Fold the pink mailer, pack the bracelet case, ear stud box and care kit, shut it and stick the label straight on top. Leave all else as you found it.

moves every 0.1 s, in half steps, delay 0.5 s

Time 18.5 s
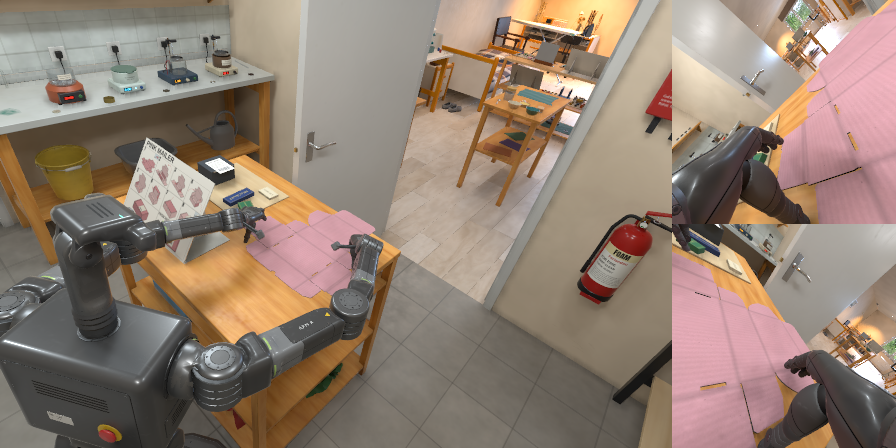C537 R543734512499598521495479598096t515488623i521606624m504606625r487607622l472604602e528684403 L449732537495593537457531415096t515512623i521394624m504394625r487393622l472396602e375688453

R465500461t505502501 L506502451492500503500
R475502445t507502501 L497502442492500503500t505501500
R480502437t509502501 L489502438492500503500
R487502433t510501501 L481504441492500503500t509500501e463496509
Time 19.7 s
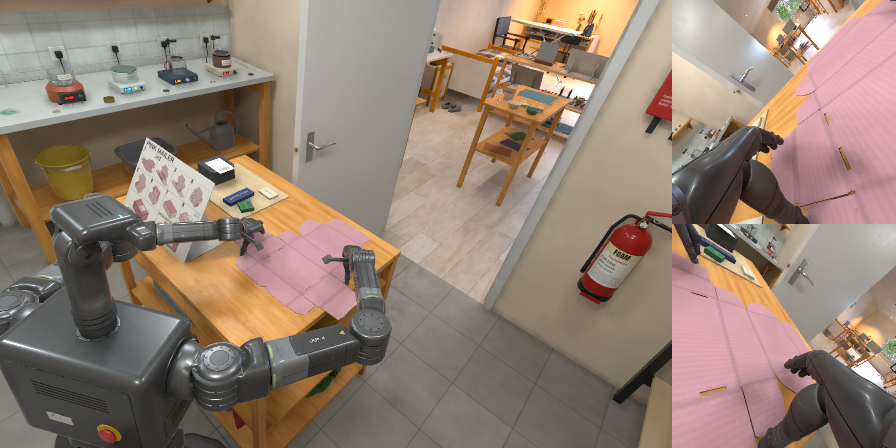C537 R536734492499598521495479598096t516490624i521606624m504606625r487607622l472604602e541680380 L449734516491595529455522413096t515513623i521394624m504394625r487393622l472396602e365688455

R471510436t502498499 L479502435t503502499e479502501
R470502438t501500500 L480502437t503503499e482500502
R473498440 L478502436t505503499
R472498438t504501501 L478502436
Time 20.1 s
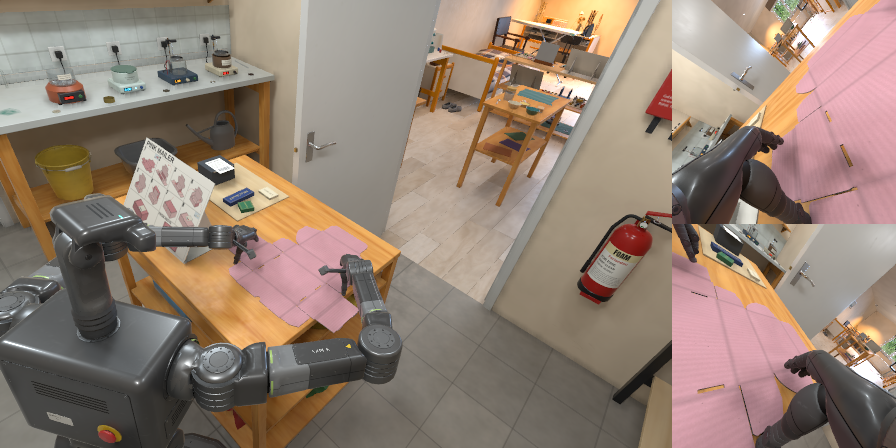C537 R533734480499598521495479598096t518489624i521606624m504606625r487607622l472604602e545678369 L445734505491596528455521413096t517510624i521394624m504394625r487393622l472396602e359689456

R474498439t503501501 L475502435
R476498438t503502501 L476502436
R476498438t503503501 L476502436t506500500e487504498
R476498436 L476502436t506499500e491502499
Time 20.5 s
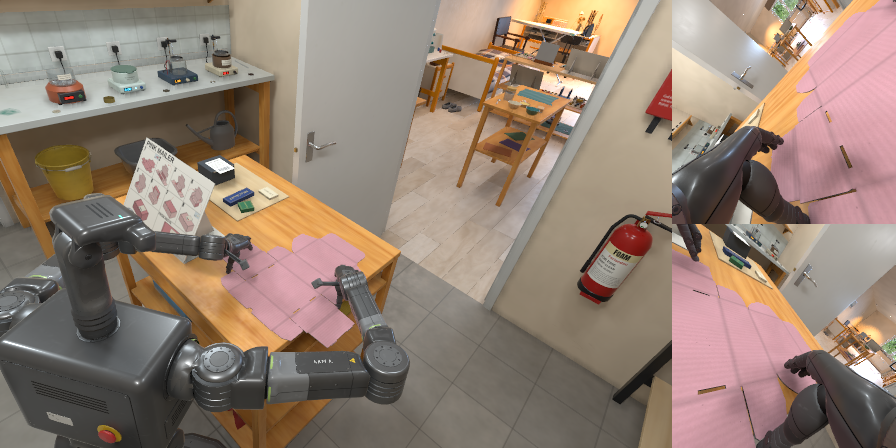C537 R529736468499598521495479598096t516486622i521606624m504606625r487607622l472604602e546678358 L442734493491596528455521413096t515512623i521394624m504394625r487393622l472396602e354689456

R474498439 L474502437t506498500e493504498
R476498438500500506500 L474502437t507497500e495510498
R476498438500498513500t504502501 L474502437t506497501e497510499
R476498438499498515500 L476502436t504498501e501510497
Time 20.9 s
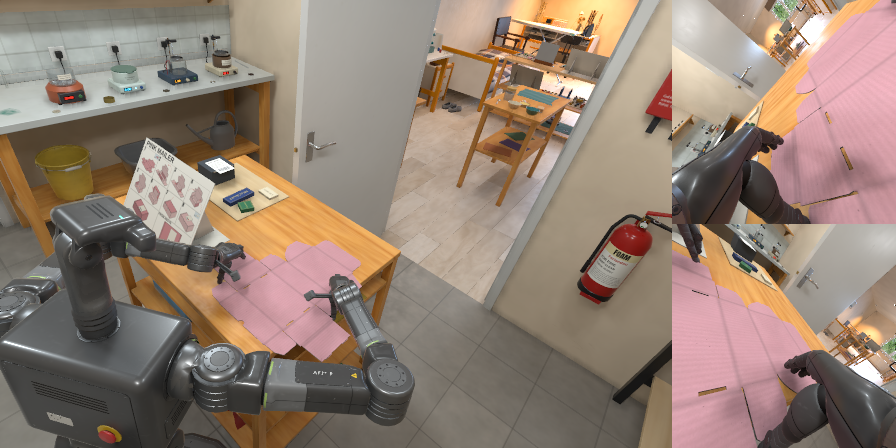C537 R524736457499598521495479598096t515486622i521606624m504606625r487607622l472604602e546678347 L438734481491596528455521413096t515513622i521394624m504394625r487393622l472396602e351690455

R477498440499498515500 L476504436e504510499
R478498442499498515500 L474508437t505501499
R477498440499496515500 L474510439t501501499
R475498441499496515500 L474510437t504503499
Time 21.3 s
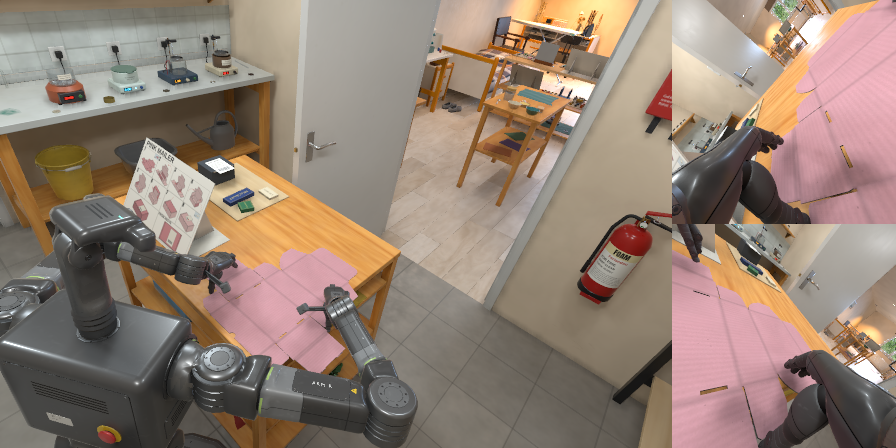C537 R520736445497598521495479598096t515487623i521606624m504606625r487607622l472604602e545676336 L433734469491596528455521413096t517509623i521394624m504394625r487393622l472396602e349691455

R481496445499498515500e477494447 L473508442t501504499
R500488464t503501500 L471494472t504502500
R523474486499500504500 L473478501t503500500
R521460499t499500500 L481462513t501501500e484472503
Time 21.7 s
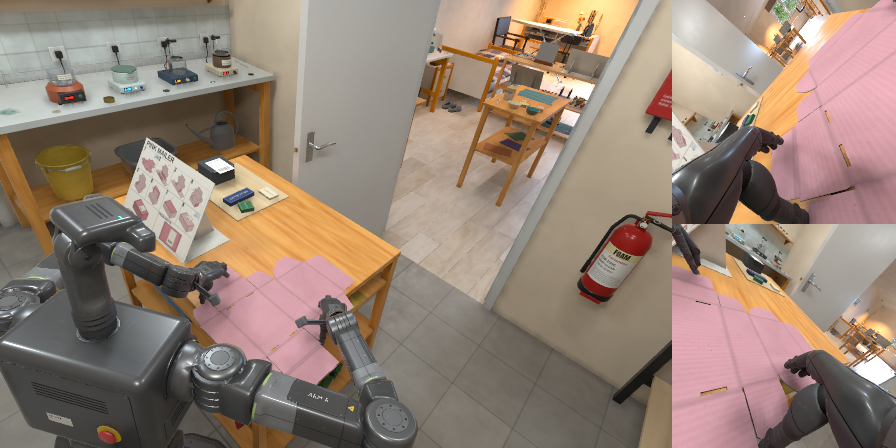C537 R516736433487597521495479598096t515488623i521606624m504606625r487607622l472604602e542675325 L429734458491596528455521413096t515505624i521394624m504394625r487393622l472396602e349693455

R507454502t497498500 L493454505t498503500e502468506
R496466501 L499466498t497503500
L499484498t500503500
Rt499500500 Lt502502500
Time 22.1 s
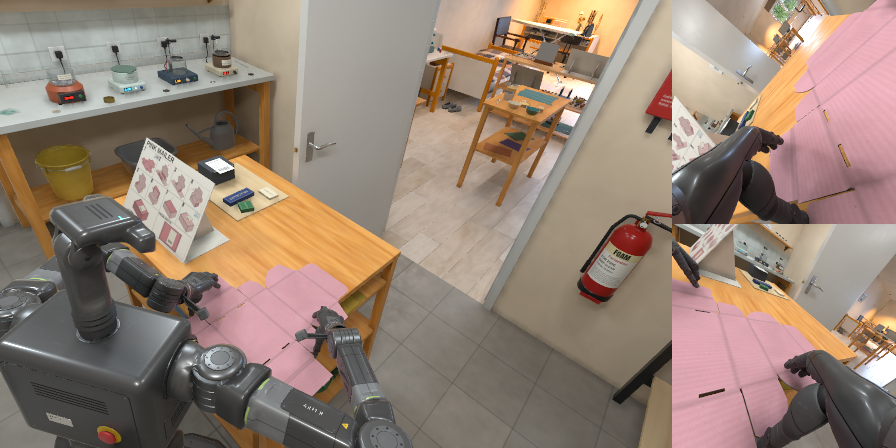C537 R514734424479596520495478598096t518489624i521606624m504606625r487607622l472604602e538674317 L424734449491596528455521413096t517509623i521394624m504394625r487393622l472396602e348694454

Lt500501500
hold
hold
hold
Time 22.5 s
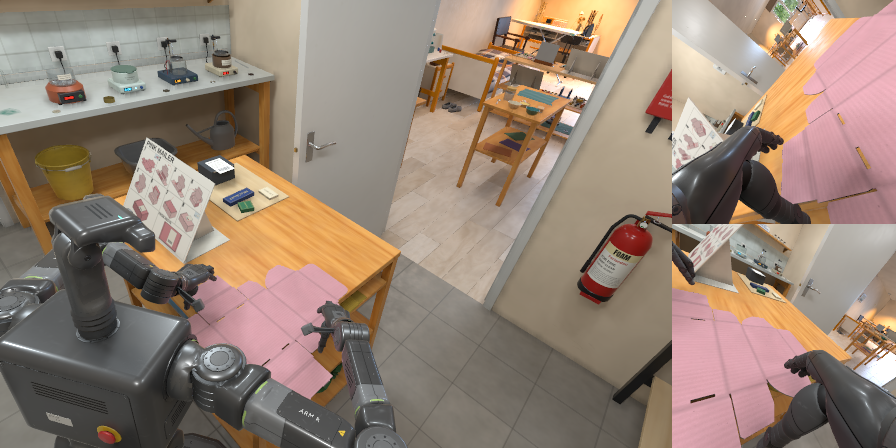C537 R516727424479596520495479598096t516487623i521606624m504606625r487607622l472604602e538673315 L423727450491596528455521413096t515511623i521394624m504394625r487393622l472396602e347690455

R499500503 L499500503
hold
hold
L498500501
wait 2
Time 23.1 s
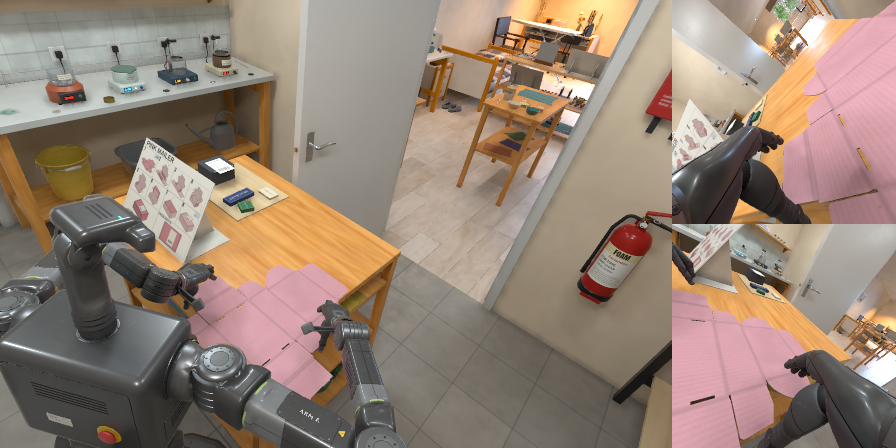C537 R516728424478596520495479598096t515488623i521606624m504606625r487607622l472604602e538673315 L423727450491596528455521413096t516513623i521394624m504394625r487393622l472396602e347690455

R493492509490500495500 L496478508e501472502
R488488519482500491500 L495454515501498502500e498438507
R480488534476500485500 L491426524501498504500e494394508
R479494543475500483500 L488412527e485376501
R475492549480500484500 L485402531501498502500e473390495
R471488550487498486500 L482398534e466420488
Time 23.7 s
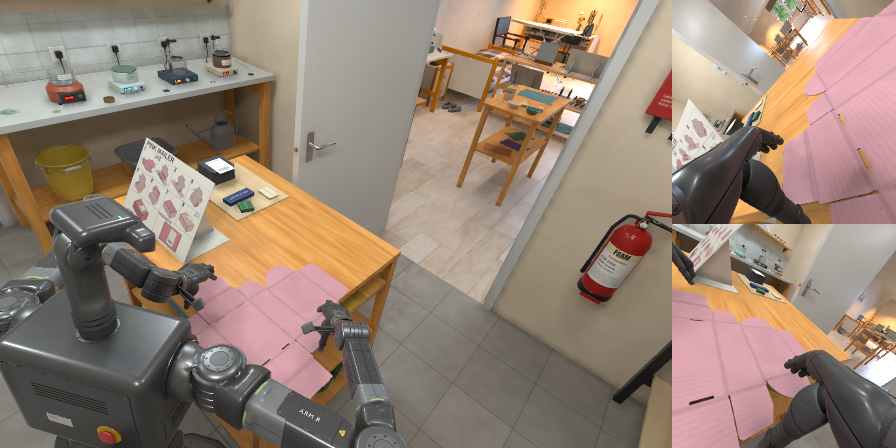C537 R516728424479596519495479598096t515488623i521606624m504606625r487607622l472604602e538673317 L423727450491596528455521413096t516513623i521394624m504394625r487393622l472396602e347689455

R470482547498498488500 L476400536500500500500e457444485
R470474542505500490500 L469402538501502497500e443454482
R471464533512500492500 L453410540500504494500
R472460529515500495500 L437422539499504492500
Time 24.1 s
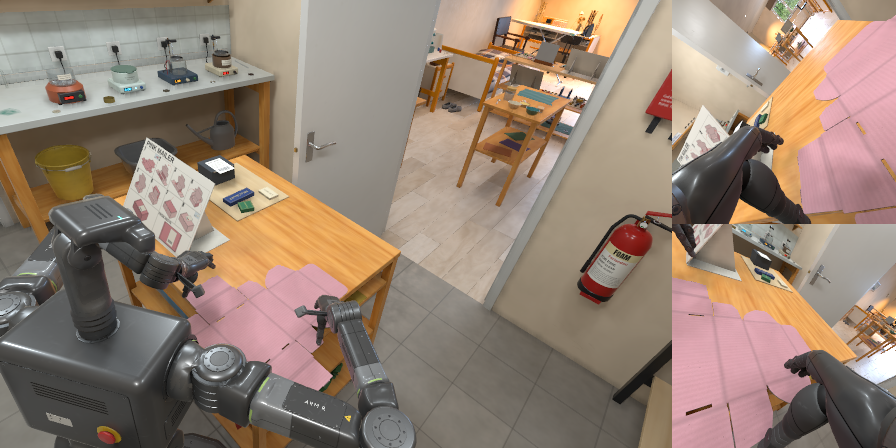C537 R513727431488599504494495600096t515488623i521606624m504606625r487607622l472604602e544675332 L421713455489595528456521413096t516513623i521394624m504394625r487393622l472396602e344668456

R474456524518502496500 L420442532
R478454521518502496500 L411458523
R483460517515502495500 L419470511
R487468511511502496500 L436476505499498503500
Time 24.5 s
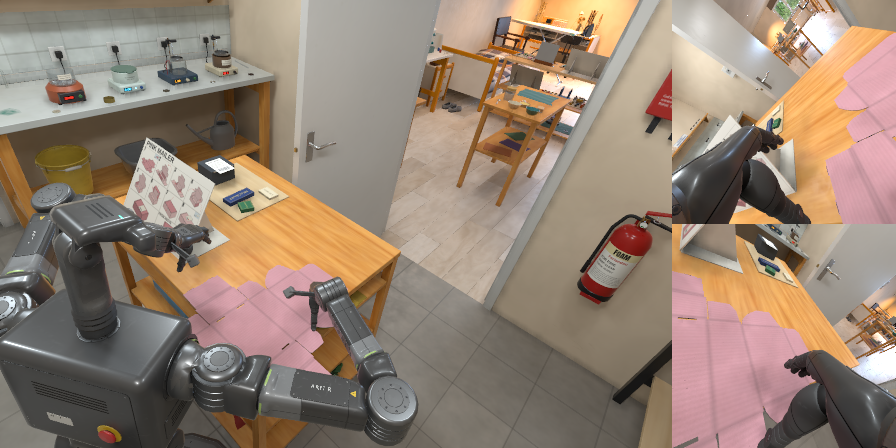C537 R508723439495600502493497600096t515488623i521606624m504606625r487607622l472604602e546676344 L417694462489595529456521413096t516513623i521394624m504394625r487393622l472396602e333659452

R493482505 L464486500499498504500
hold
hold
hold
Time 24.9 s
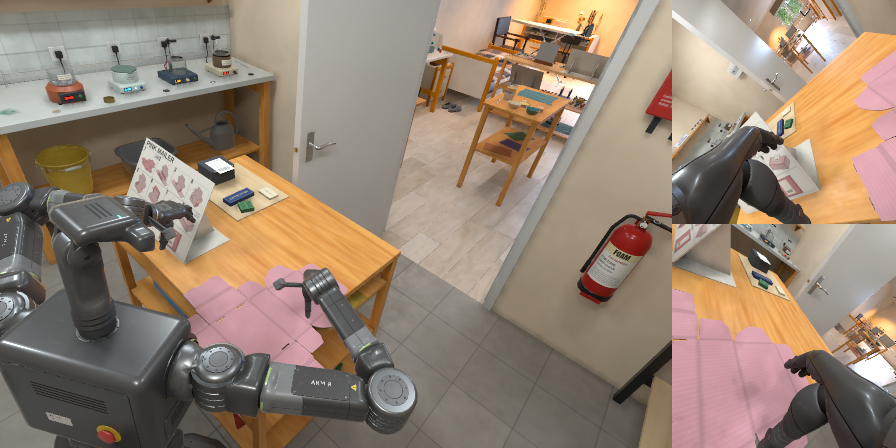C537 R504715445498599514494486599096t515488623i521606624m504606625r487607622l472604602e546675346 L402684468493596528455522413096t516513623i521394624m504394625r487393622l472396602e315659445

R498498501
B500500499
B497501492
B490504480
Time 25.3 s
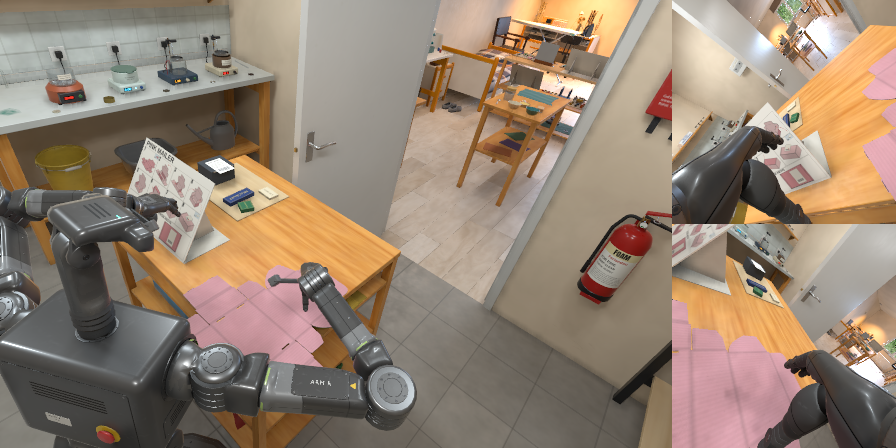C537 R503712446499599517495483598096t515488623i521606624m504606625r487607622l472604602e546675347 L395682468491596528455521413096t516513623i521394624m504394625r487393622l472396602e312659443

L497498497 B483507465
B477509452
B473511441
B469513433
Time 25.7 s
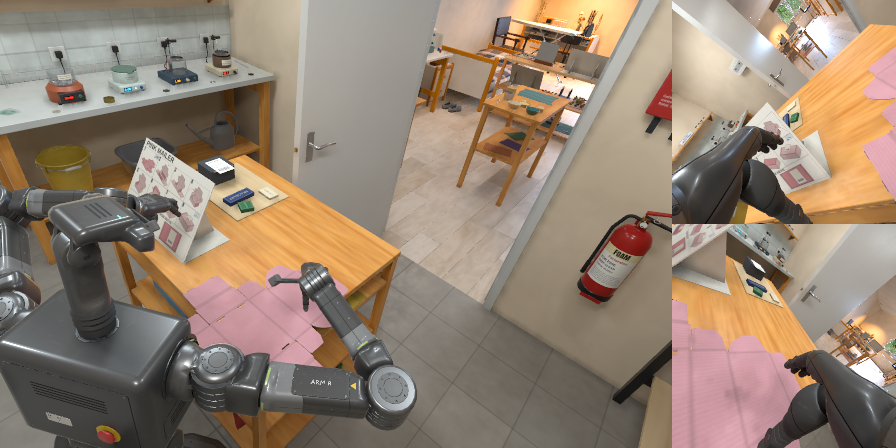C537 R503712445499599517495483598096t515488623i521606624m504606625r487607622l472604602e546675346 L396682468491596528455521413096t516513623i521394624m504394625r487393622l472396602e313659443

B467515427
B466515425
B467515426
B469514431
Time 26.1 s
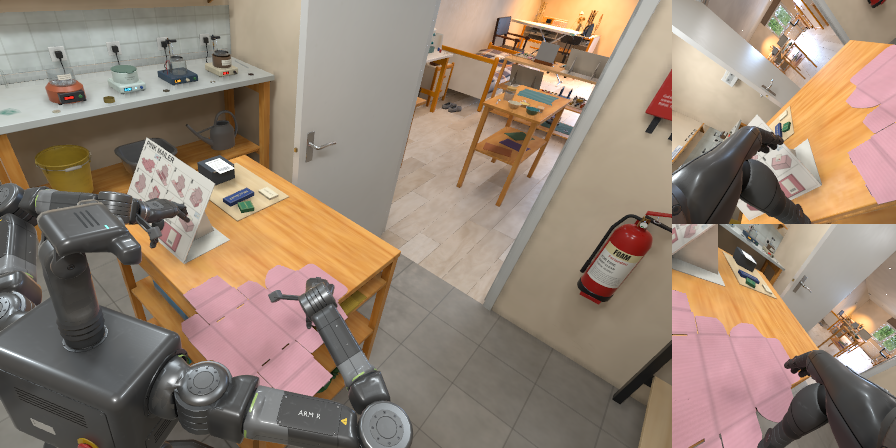C537 R509712423502599517508483598096t515488623i521606624m504606625r487607622l472604602e538675319 L406682460495596529444521420096t516513623i521394624m504394625r487393622l472396602e319659447

B472512439
B476509449
B482507461
B489505475
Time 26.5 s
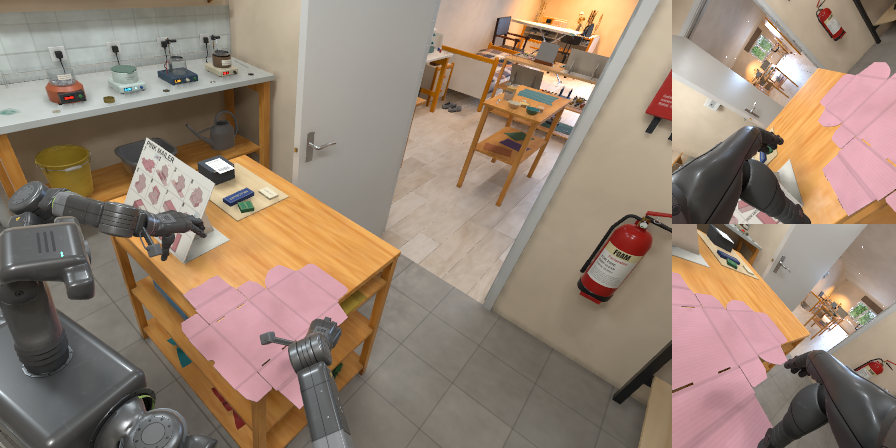C537 R512712388505599516530483594096t515488623i521606624m504606625r487607622l472604602e518675280 L419682446501596529428521434096t516513623i521394624m504394625r487393622l472396602e332659452

R501500504 B495502489
hold
hold
hold
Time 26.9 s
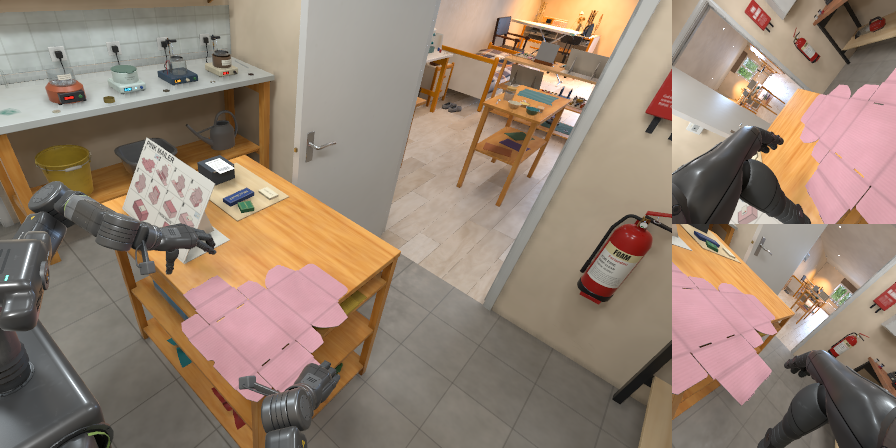C537 R509712361508598515544483588096t515488623i521606624m504606625r487607622l472604602e498675254 L427681434506595529418521446096t516513623i521394624m504394625r487393622l472396602e342659453

hold
hold
R501500510489498510500 L502506499503504501500
R507502521478498522500 L508514497506510504500
